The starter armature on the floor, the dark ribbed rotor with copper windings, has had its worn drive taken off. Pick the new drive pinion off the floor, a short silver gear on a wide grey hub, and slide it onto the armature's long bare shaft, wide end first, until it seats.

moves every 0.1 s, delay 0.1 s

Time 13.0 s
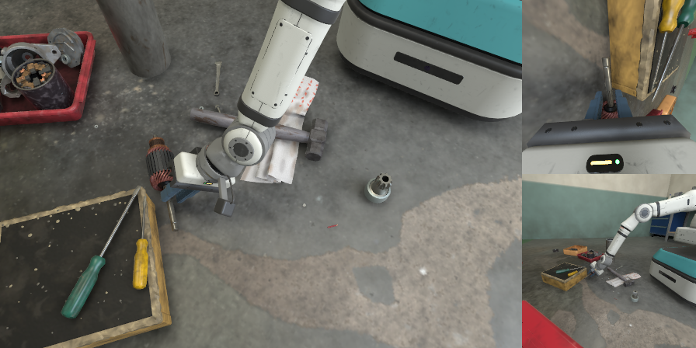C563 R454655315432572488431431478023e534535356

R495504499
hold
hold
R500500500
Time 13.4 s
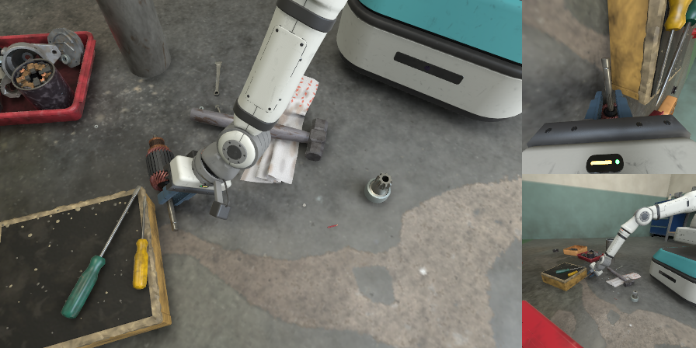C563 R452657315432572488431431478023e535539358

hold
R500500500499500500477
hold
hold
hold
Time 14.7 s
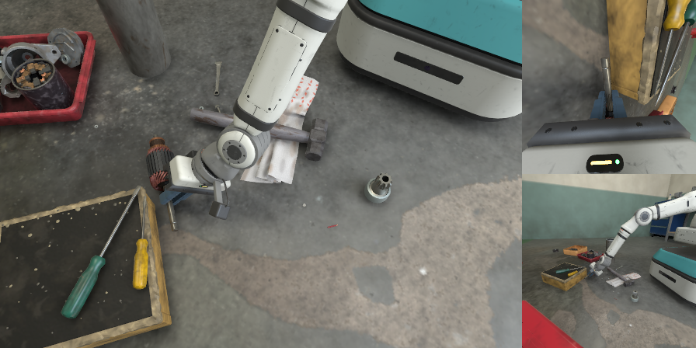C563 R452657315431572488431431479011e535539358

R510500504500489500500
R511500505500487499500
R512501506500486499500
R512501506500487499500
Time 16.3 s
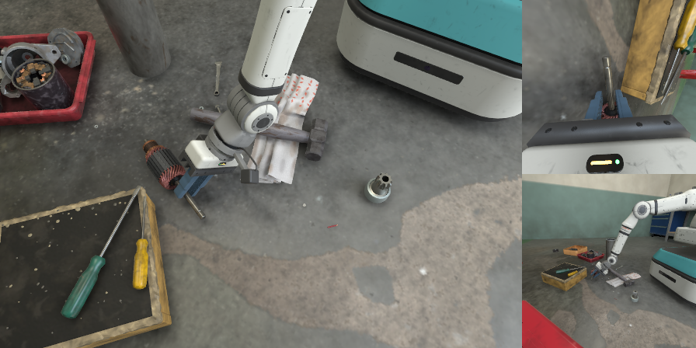C563 R460657319440572465442430457023e528530363

R518480506492511499500
R529474508488516497500
R541470508484521495500
R551470507482524494521
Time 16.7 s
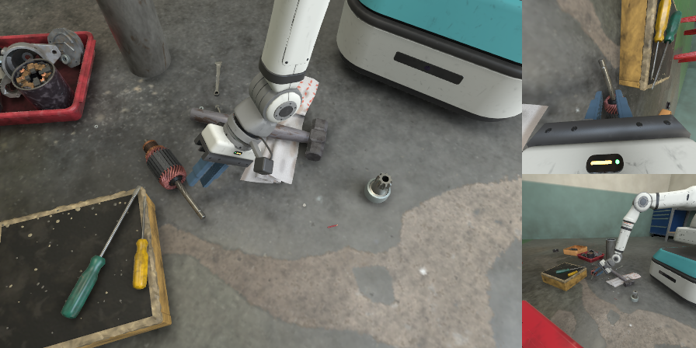C563 R469648322436569467434428478023e529520359

R558472505482526494500
R561476504482527494538
R562479503482526494500
R563482501483525495500
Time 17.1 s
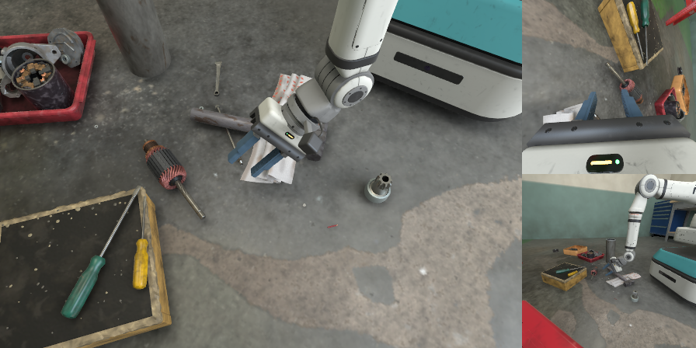C563 R493637324431567474428434521049e539506349

R564485500483524496500
R566488499483523498500
R566490498483521499500
R566493497482520500500
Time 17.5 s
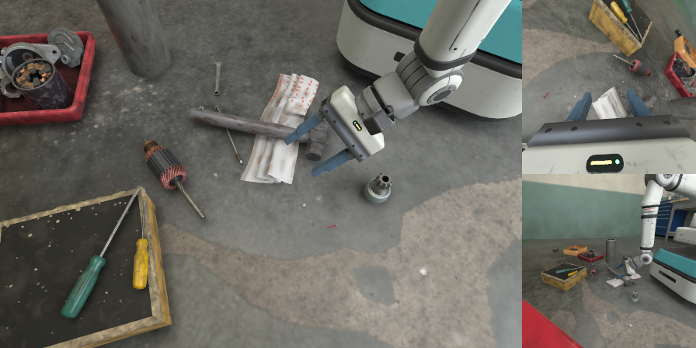C563 R519631325427565481438447559065e558499335

R565496497481519501500
R566499496480518502500
R565503496478517503500
R563507495476516504500
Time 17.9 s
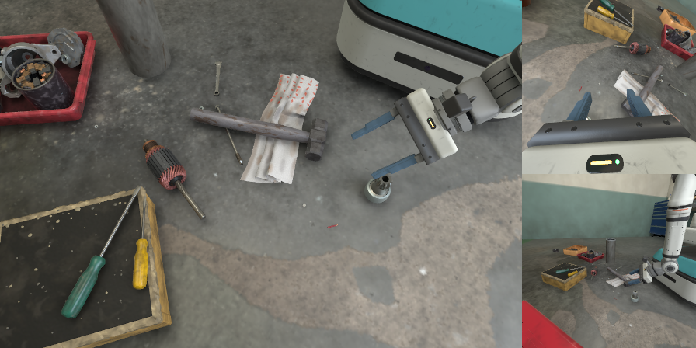C563 R547629324421559484458467585065e586501323

R554514496477515503500
R542517496480513502500
R527517497485509501500
R516514498491505501500
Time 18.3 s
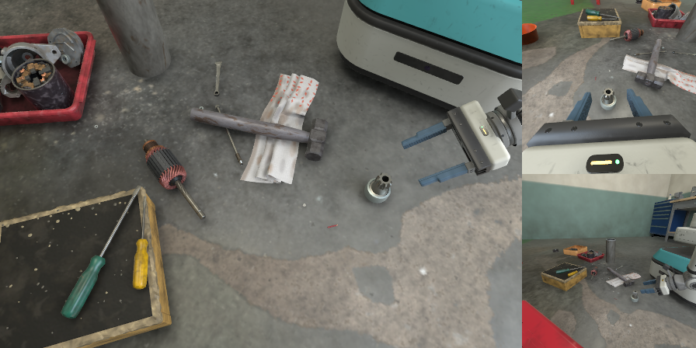C563 R567635323416551484478495597065e615511319

R507508499496502500500
R502503500
hold
hold
hold
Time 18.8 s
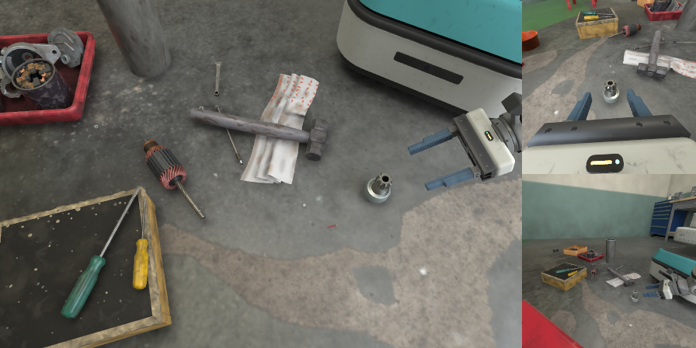C563 R570638322415550483481500598065e621516320

R496503500500500500496
R491508499500500500488
R484515499
R479519498500500500482
R478519498
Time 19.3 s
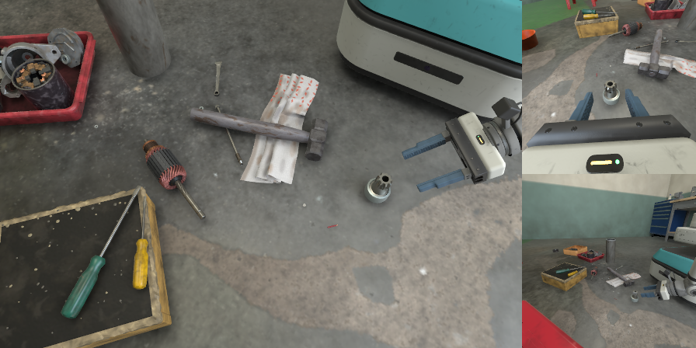C563 R566641322415550483481500598054e617519320

R481517497500500500496
R484514498
R486511498
R490507498
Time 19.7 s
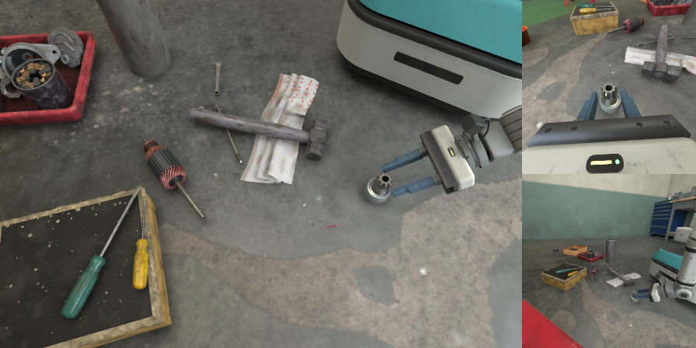C563 R558648321415550484481500598042e608526320

R493505499
hold
R499501500
hold
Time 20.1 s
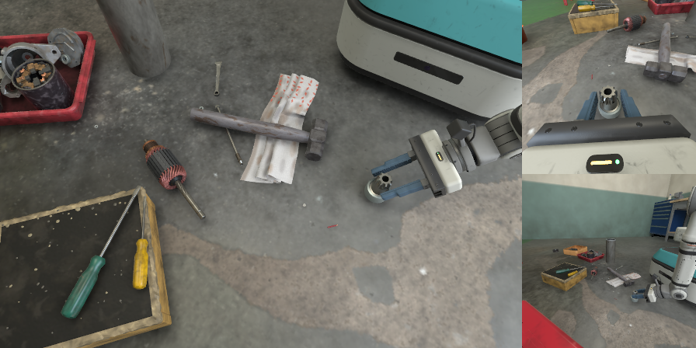C563 R555651321415550484481500598042e604528320

R500500500500500500460
R500499500500500500460
R500499500500500500460
R500500500500500500467
R500500500
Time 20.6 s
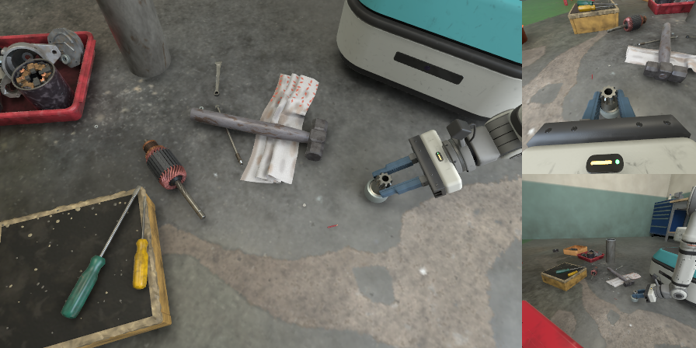C563 R555650320415550483481500598029e604528320

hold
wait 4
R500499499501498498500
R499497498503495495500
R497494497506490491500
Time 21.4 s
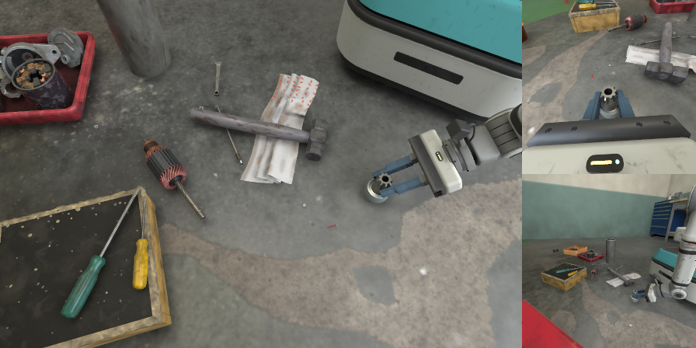C563 R555650320416552482479499598028e604528320

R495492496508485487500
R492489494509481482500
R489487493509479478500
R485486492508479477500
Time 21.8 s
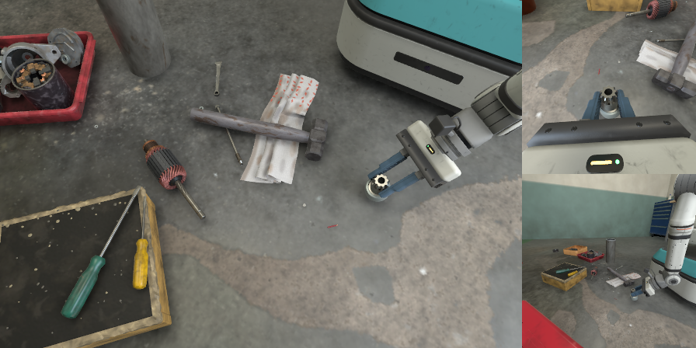C563 R553647318434570473457495590030e592516321

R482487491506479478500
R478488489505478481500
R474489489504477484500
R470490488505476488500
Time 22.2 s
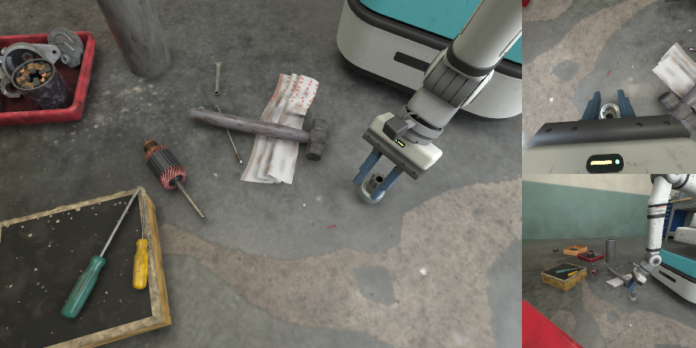C563 R545642314467588465431503573028e566499330

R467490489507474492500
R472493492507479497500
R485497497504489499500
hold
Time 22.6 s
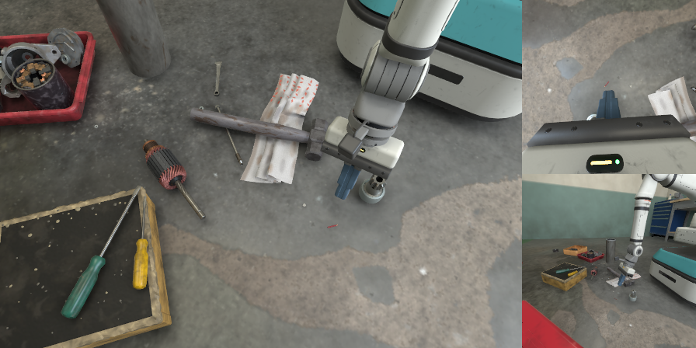C563 R534639310486593466413505549000e551492341

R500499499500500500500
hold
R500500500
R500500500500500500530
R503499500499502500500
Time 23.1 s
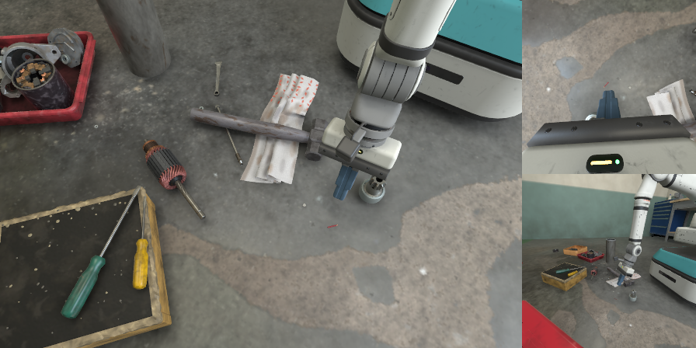C563 R533639310486593466412505548000e550492341

R507497501497504501540
R514495503495509502540
R520494505494513503540
R527494507494518506540
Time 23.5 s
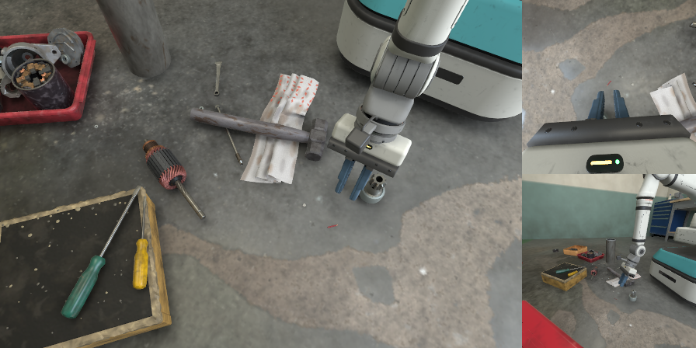C563 R537638310482591463417506555021e552491340

R532494510494522508535
R533496511494523511500
R532498512495522514500
R531500512495522516500
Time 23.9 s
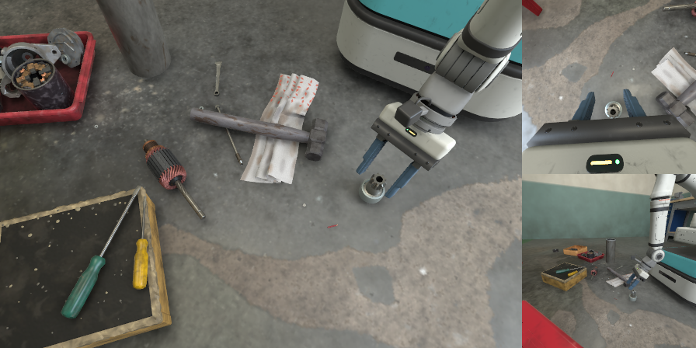C563 R550635315460584464437503577057e568492331

R530502512494521517500
R526504511493520519500
R523506510493519519500
R518506509494518517500
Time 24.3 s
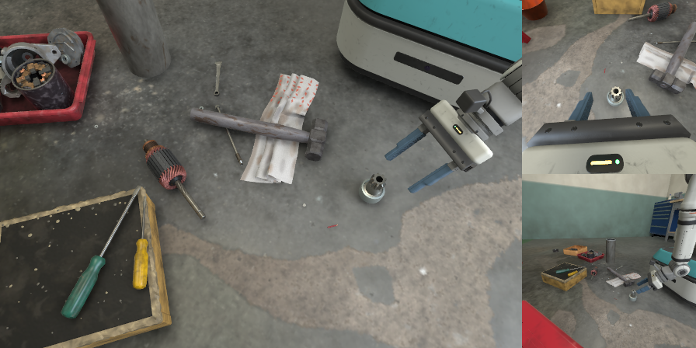C563 R561636320431567473462498592060e596503321

R513507507494516514500
R508506505496513511500
R505505504498509507500
R502502502499505503500
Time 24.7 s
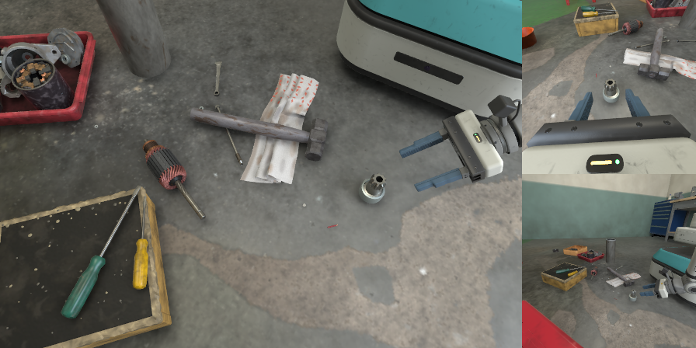C563 R566639322416551485482500598060e616515319

hold
R500500499
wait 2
R496503500500500500497
R491507499
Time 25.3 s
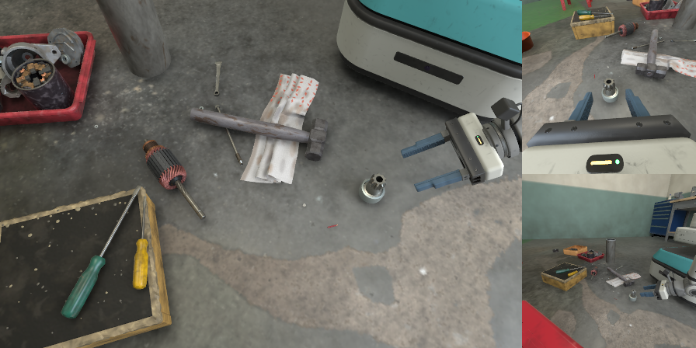C563 R566639322414550487485500599060e617517320

R485512498
R480515497500500500488
R479515497
R481514498500499500493
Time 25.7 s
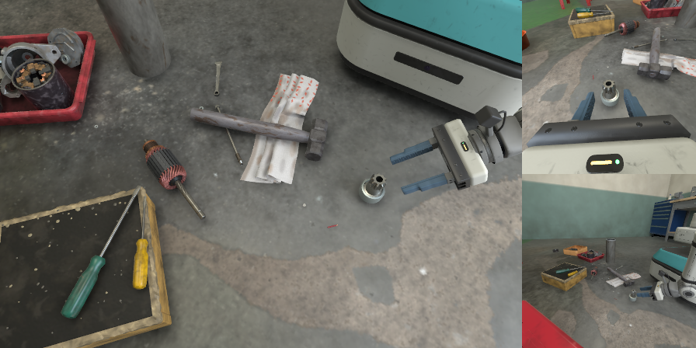C563 R561644321414550487485500599049e611522320

R484512498
R487511498
R491507498
R494504499
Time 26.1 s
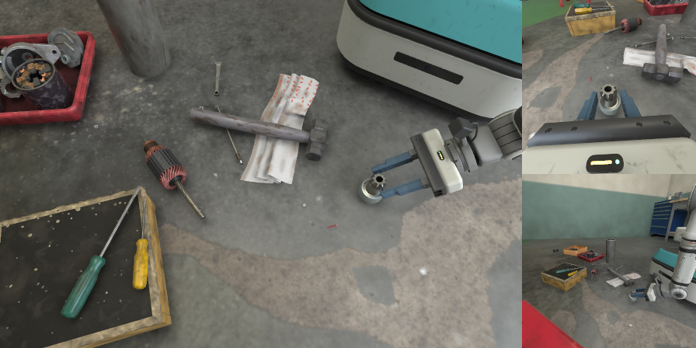C563 R554649321415550486484500599042e604527320

R497502500
hold
hold
R500500500500500500460
R500500500500500500460
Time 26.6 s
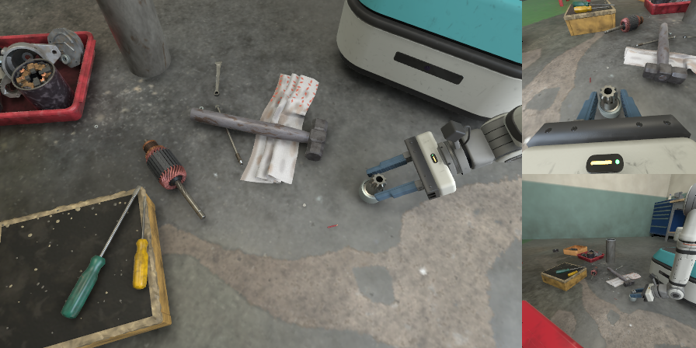C563 R552651320415550486484500599042e602528321

R500500500500500500460
R500499500500500500462
hold
hold
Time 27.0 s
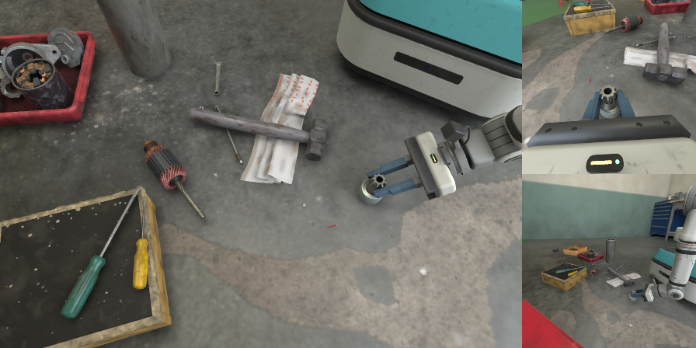C563 R552651320415550486484500599029e602528321

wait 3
R500498499501498498500
R499497498503495496500
R497494497506490491500
R496492496508485486500
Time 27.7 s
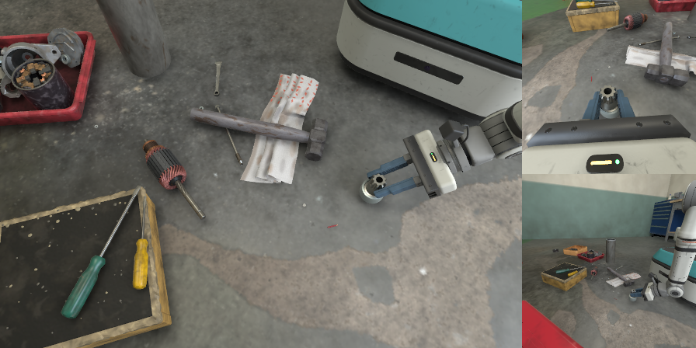C563 R552650320417554484479498598029e600526320

R493489494508481481500
R490488493508479478500
R486486491507478478500
R482486491505478479500
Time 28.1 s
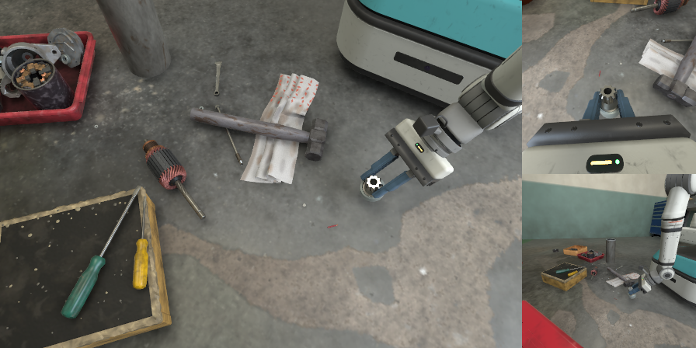C563 R549646317442576472453496588029e583511323

R478487490504477481500
R475488489504476484500
R471489488506475488500
R468490489507474492500
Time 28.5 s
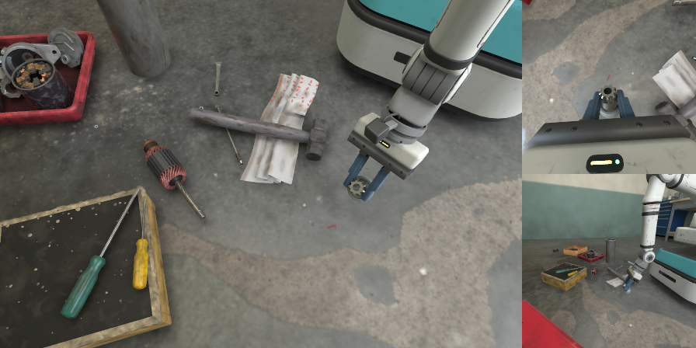C563 R540641312473589464427505568029e559496334

R465492489509473497500
R464493490511473502500
R464495491513474507500
R466496492514475510500
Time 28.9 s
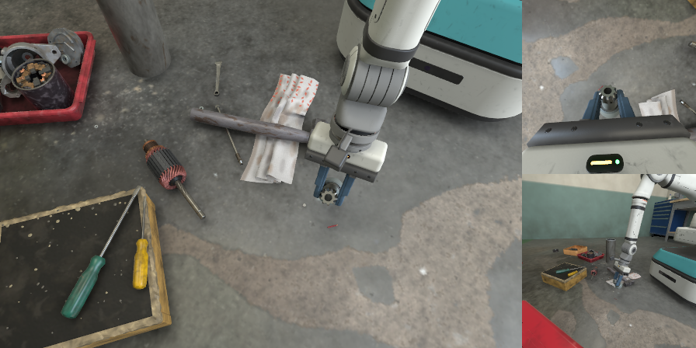C563 R526638308488595470407500536029e548492343

R470498492514479510500
R474498493512483511500
R476498494510486511500
R475498494510485514500
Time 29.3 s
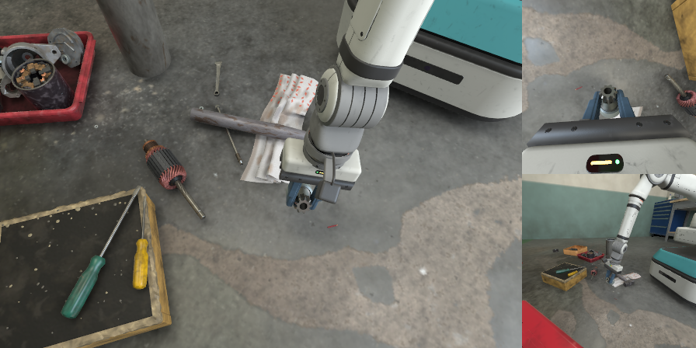C563 R515638305481597484402482506029e547494343

R471499492512482518500
R468500491513480521500
R467500490512480523500
R470499490510480523500
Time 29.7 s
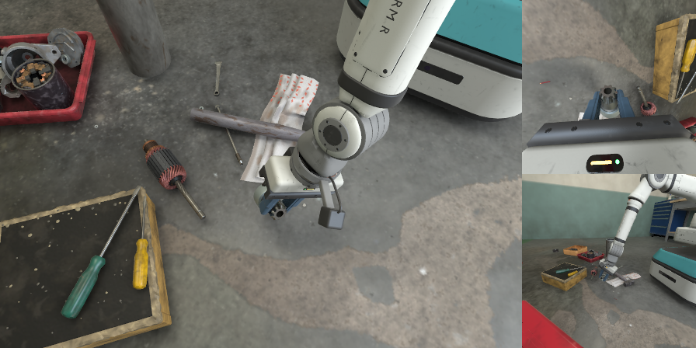C563 R502638302460591492412459477029e549499340

R476499491507482521500
R482500493504486516500
R488500495502490511500
R494500497501494506500
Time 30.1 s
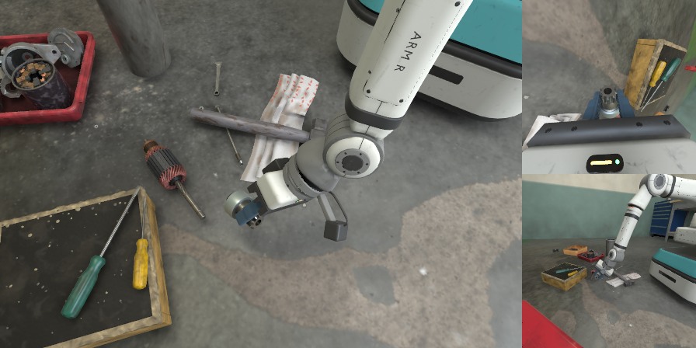C563 R492638299439578487433441455029e551506338

R498500499500497503500
hold
hold
hold
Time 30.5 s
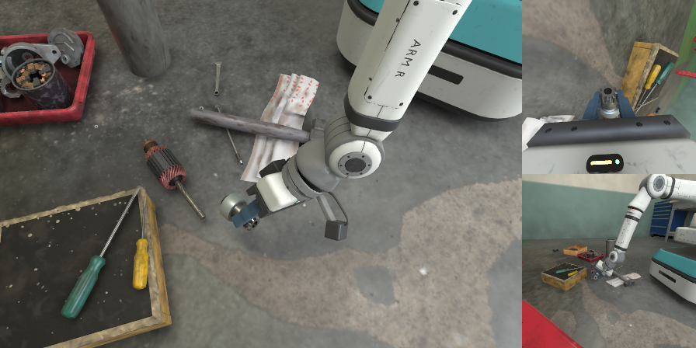C563 R491638298437576485438438452029e551508338

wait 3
R497504499
R494510498
R488519497
R484523495
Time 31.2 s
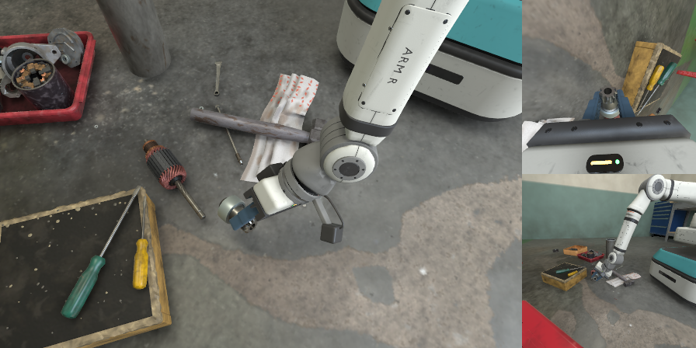C563 R490641298437576485437438452029e550511339

R484524496
R487519496
R491512498
R495506499
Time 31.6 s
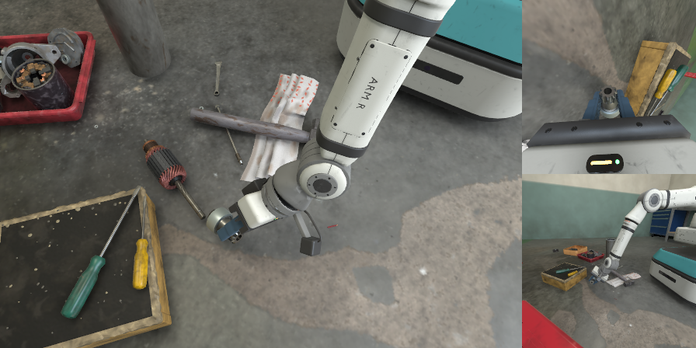C563 R484650296437576485437439452029e548523340

hold
hold
hold
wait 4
R495502502
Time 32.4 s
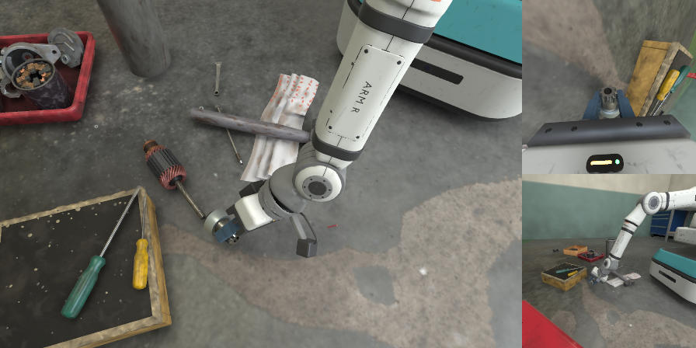C563 R483651296437576485437438452029e548525341

R491505503
R492505503
R495503501
R496502501
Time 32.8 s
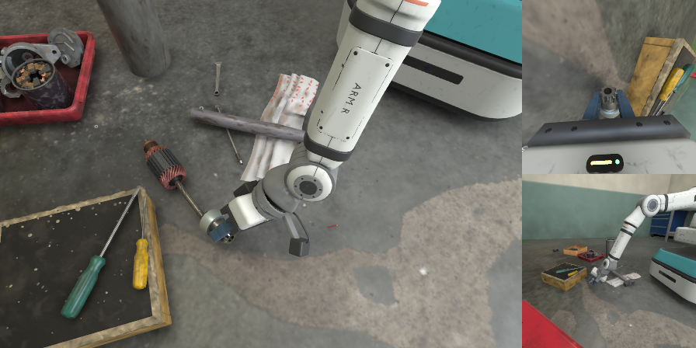C563 R480653297437576485437438452029e547528342

R497502500
R497502499501501501500
R496503499503503502500
R495504499506506505500
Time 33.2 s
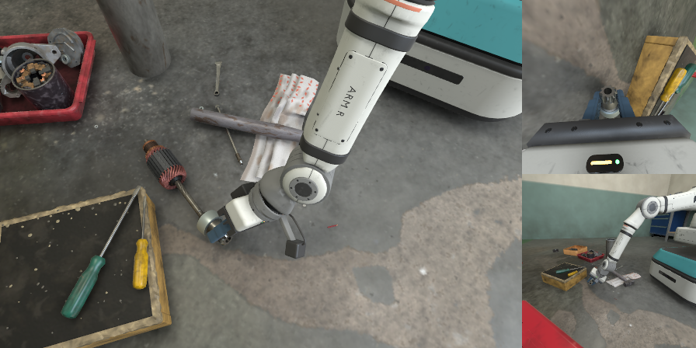C563 R479654297436576486437438452029e547530343

R495504500508508507500
R496504501509508507500
R495504502508508506500
R496502504506505504500
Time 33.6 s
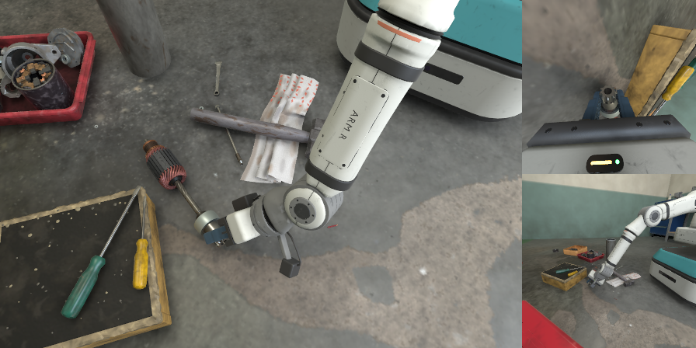C563 R476656297429571502437438452029e551539342

R496500505503503502500
hold
hold
R500499500
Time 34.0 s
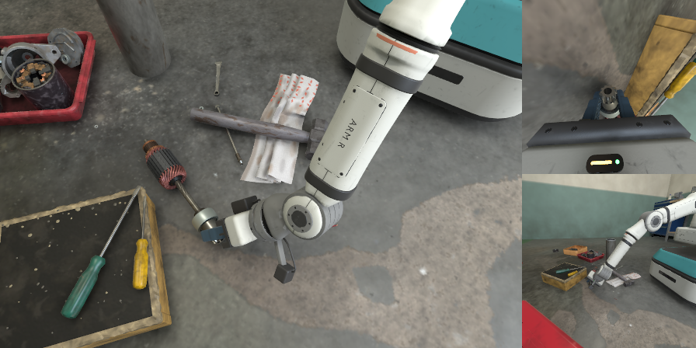C563 R475657298428569507437439452029e553545343

hold
R499499502
R494499509
R489499516
R486499521
R485499521
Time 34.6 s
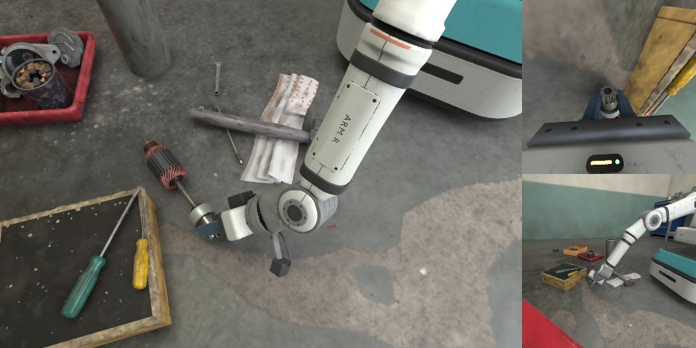C563 R473657302427568507437439452029e551544344

R485499522
R485499521
R485499521
R486499520
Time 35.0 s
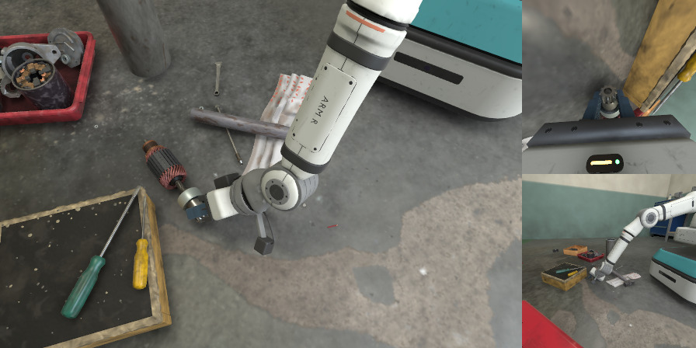C563 R466657310428569507437439452029e545541347

R491499513
R497499506
hold
hold
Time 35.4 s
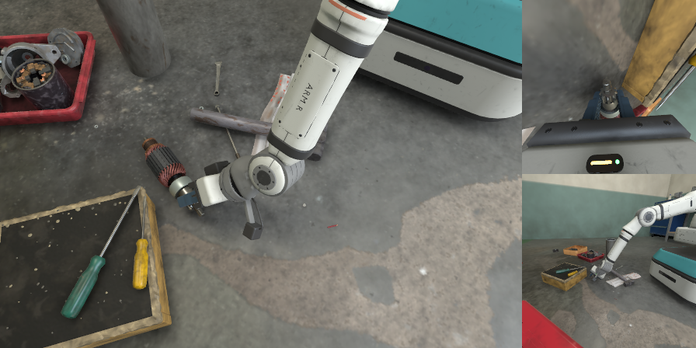C563 R462657315427568507438439452029e542540350

hold
R500499500
R501499499
hold
hold
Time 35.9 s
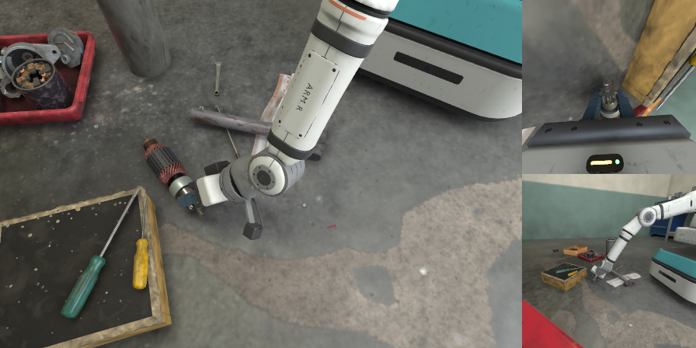C563 R462657315427568507437439452029e542540350

hold
hold
hold
R501499499500500500513
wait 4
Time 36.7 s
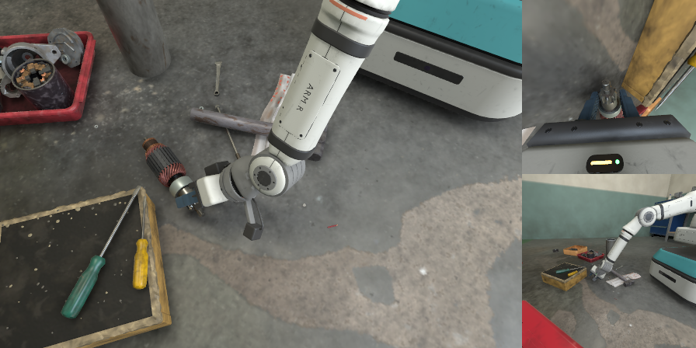C563 R463656315427568507437439452042e542540350

hold
R502498500
R505493500
R509484499
R514475498
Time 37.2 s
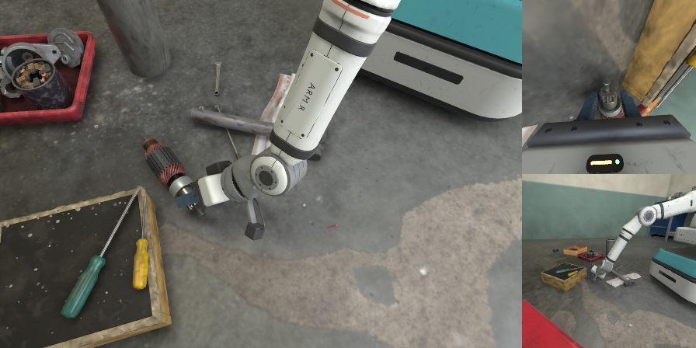C563 R464656315428569507437439452042e542538349

R517468498500500500510
R518463498
R518461498500500500523
R518460498
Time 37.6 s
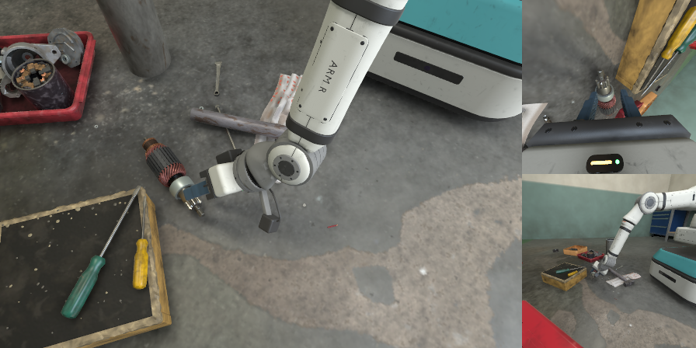C563 R470643314427568507438438452043e543522345

R516465499500501500518
R511473499
R506485500
R502493500
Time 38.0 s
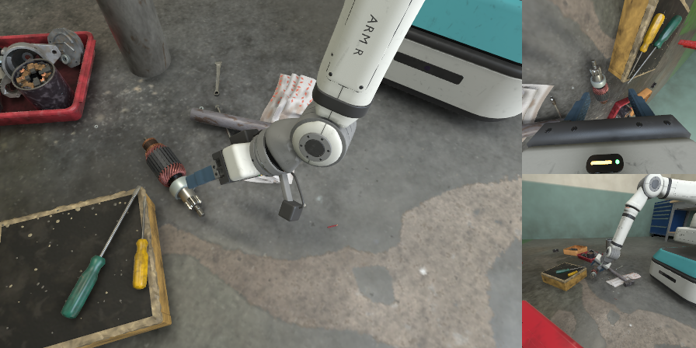C563 R476629314427568507438438452070e546506342

hold
hold
hold
hold
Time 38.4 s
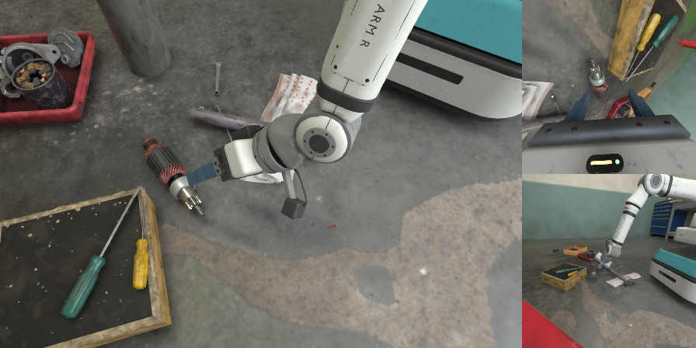C563 R477628314427568507438438452070e546504342

hold
hold
hold
hold
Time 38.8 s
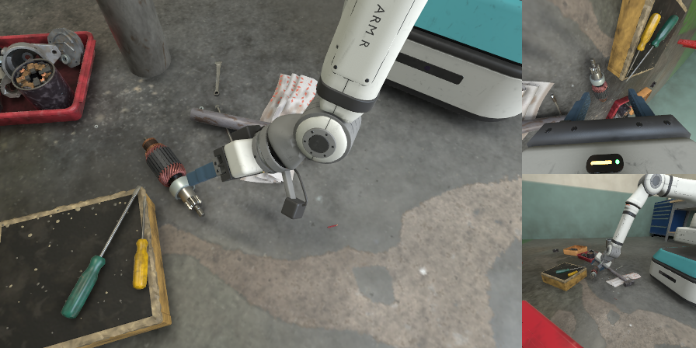C563 R477628314427568507438438452070e546504342

hold
hold
hold
hold
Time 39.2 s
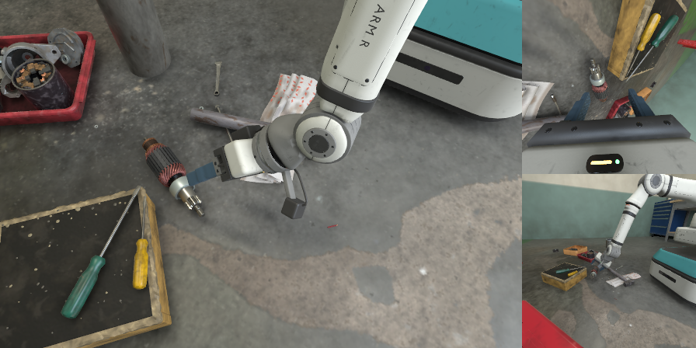C563 R477628314427568507437438452070e546504342

done
